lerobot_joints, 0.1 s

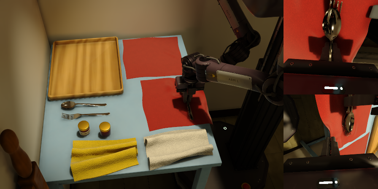R joints 9 21 -122 77 75 -51 -32, 171 -84 22, 64 0 -77, 77 0 64, 2. L joints -3 13 -54 82 -13 -70 -23, 253 1 17, 0 0 -100, -100 0 0, 7. Torso joints 943. Base. Camera 546 841 1039, -8 -65 -75, -99 12 0
{"right_j1.pos": 8.6, "right_j2.pos": 21.2, "right_j3.pos": -122.3, "right_j4.pos": 76.9, "right_j5.pos": 74.9, "right_j6.pos": -51.1, "right_j7.pos": -32.1, "right_grip.pos": 2, "left_j1.pos": -2.9, "left_j2.pos": 12.6, "left_j3.pos": -54.4, "left_j4.pos": 82.1, "left_j5.pos": -13.1, "left_j6.pos": -69.5, "left_j7.pos": -22.6, "left_grip.pos": 7, "t1.pos": 943.5, "forward.pos": 0.0, "left.pos": 0.0, "turn_left.pos": 0.0}

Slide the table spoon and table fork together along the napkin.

{"right_j1.pos": 8.6, "right_j2.pos": 21.2, "right_j3.pos": -122.3, "right_j4.pos": 76.8, "right_j5.pos": 75.0, "right_j6.pos": -51.0, "right_j7.pos": -32.1, "right_grip.pos": 3, "left_j1.pos": -2.9, "left_j2.pos": 12.6, "left_j3.pos": -54.4, "left_j4.pos": 82.1, "left_j5.pos": -13.1, "left_j6.pos": -69.5, "left_j7.pos": -22.6, "left_grip.pos": 20, "t1.pos": 943.5, "forward.pos": -0.2, "left.pos": 0.0, "turn_left.pos": 0.0}
